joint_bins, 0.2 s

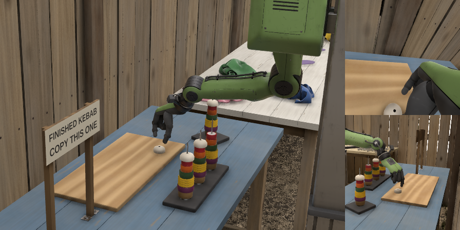R joints -6 20 87 -46 52, 457 -324 69, 14 16 -98, 77 -64 0, 29, tips 15 16 124, 15 77 125, 7 44 74, -10 40 66. Torso joints 925. Base. Camera -91 1356 802, 27 -90 -35, -95 -30 3

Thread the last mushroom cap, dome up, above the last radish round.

129 127 125 130 127 79 128 128 128 128 128 128 128 128 128 128 128 128 128 128 128 128
